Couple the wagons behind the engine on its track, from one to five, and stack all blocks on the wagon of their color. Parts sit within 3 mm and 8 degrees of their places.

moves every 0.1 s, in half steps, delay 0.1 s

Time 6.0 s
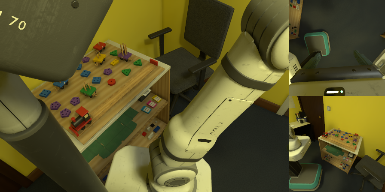C548 R616656320500600500598500481110e545538311

R500500497 B534504380
R500500497500502500500 B537502369
R503502500 B538501361
B537501359
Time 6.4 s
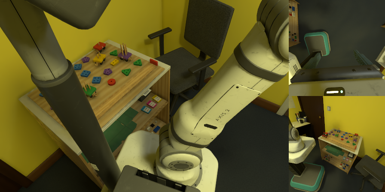C548 R623656310500600500593500462110e551538315

B536499362
B535497370
B530499380
B526498392
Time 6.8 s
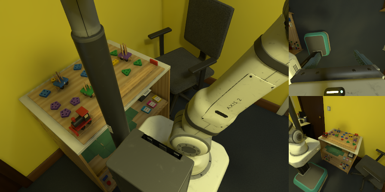C548 R627656294499600500580501441110e559538316

B523494412
R510504500 B517496432
R497498503 B510497450
R493494502 B506495471
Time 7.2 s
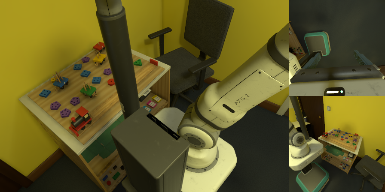C548 R626656280500600500568500427110e563538314

R507504501500498500500
R504502501
R496498502
hold
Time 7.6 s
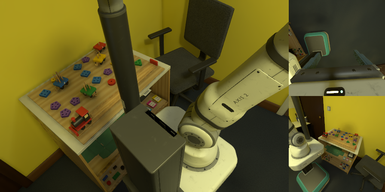C548 R625655278500600500567500425110e564538314

hold
hold
hold
hold
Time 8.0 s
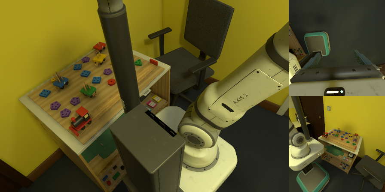C548 R625656278500600500566500425110e564538314

hold
hold
B500500501
B501500504
B503500511
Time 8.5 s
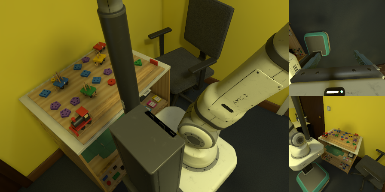C548 R625656278500600500566500425110e563538314

B505500520
R502500501 B507500532
B508500542
R500500503 B509500552
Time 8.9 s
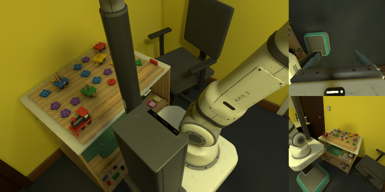C548 R628656282500600500568500427110e565538316

B510501561
B512501568
R502500501 B514501576
B516501583
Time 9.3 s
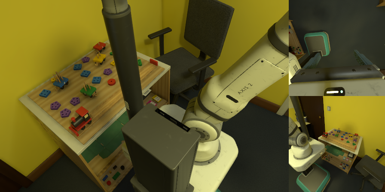C548 R635656298500600500576500435110e568538324

B517501591
B517501599
R500500500 B518502607
R499500502500498500500 B519503612
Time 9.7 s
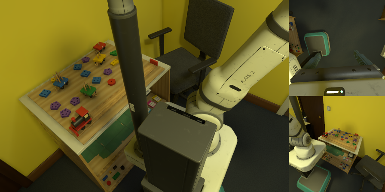C548 R642656322500600500586500449110e572538336

B520503618
R500500500 B521503624
B522504628
B523504631
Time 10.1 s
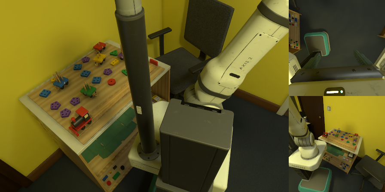C548 R645656356500600500595500470110e574538353

B521502630
B523505628
B525507625
B521502621
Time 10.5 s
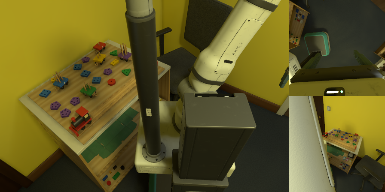C548 R637656396500600500600500497110e570538374

B522505620
B525510611
B523505603
B521504603
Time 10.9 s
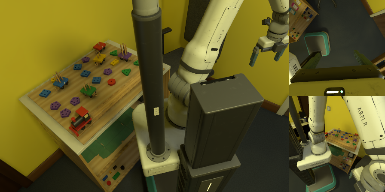C548 R619655434501600500597499526110e561538393

B524510591
B520505580
B518503582
B520509573
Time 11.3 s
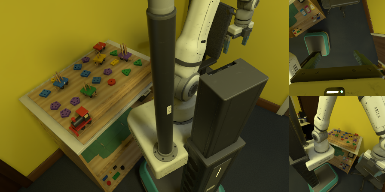C548 R596656462500600500587500550110e549538408

R483496502 B517507564
B513504561
B512507558
B511508555
